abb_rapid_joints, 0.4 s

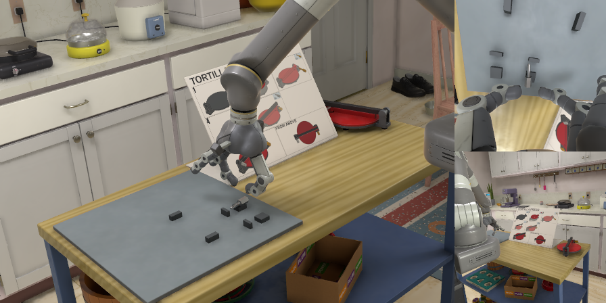R joints -70 40 -23 101 7 43 14, 433 453 66, 11 4 -99, 96 24 12, 29, tips 0 -27 158, 30 124 157, 0 25 160, -30 123 159. Torso joints 744. Camera -687 1150 734, 79 -47 -40, -54 -84 -8
MoveAbsJ [-70.1,40.3,-23.1,100.7,6.9,42.9,13.6], vmax, fine, tool0;
g_MoveTo 28.8;
Set_thumb [0.0,-27.4,158.2];
Set_index [30.3,124.2,156.9];
Set_middle [0.0,24.8,160.0];
Set_ring [-30.3,122.7,158.8];
Set_torso [744.0];

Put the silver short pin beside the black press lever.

MoveAbsJ [-68.9,43.1,-21.5,100.9,8.9,39.3,13.9], vmax, fine, tool0;
g_MoveTo 29.0;
Set_thumb [0.0,-27.4,157.5];
Set_index [30.3,123.6,157.5];
Set_middle [0.0,25.7,159.9];
Set_ring [-30.3,124.8,156.8];
